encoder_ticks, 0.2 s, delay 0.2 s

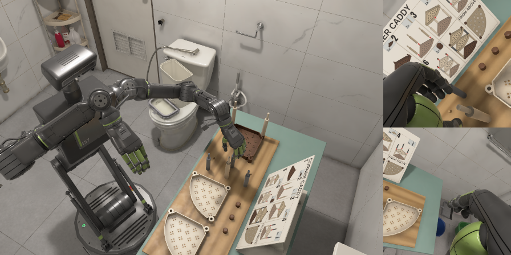R joints 133 20 -85 93 -84 97 -106, 427 -21 492, 0 0 -100, 100 0 0, 96, tips 15 -12 123, 21 106 124, 4 106 125, -13 107 122, -28 104 102. L joints 40 60 -20 99 60 -80 14, 522 398 199, 0 0 -100, -100 7 0, 40, tips 15 -20 125, 21 -75 126, 4 -75 125, -13 -75 122, -28 -77 109. Torso joints 430. Base. Camera 992 -341 1338, -46 48 -75, 72 70 0
3563,2280,1082,3110,1095,3151,837,96,15,-12,123,21,106,124,4,106,125,-13,107,122,-28,104,102,2502,2733,1823,3176,2731,1139,2211,40,15,-20,125,21,-75,126,4,-75,125,-13,-75,122,-28,-77,109,430,0,0,2048

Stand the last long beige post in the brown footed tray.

3563,2280,1082,3109,1095,3151,837,96,15,-12,123,21,106,124,4,106,125,-13,107,122,-28,104,102,2500,2728,1821,3177,2735,1145,2200,40,15,-20,125,21,-75,126,4,-75,126,-12,-75,122,-28,-77,109,430,0,0,2048
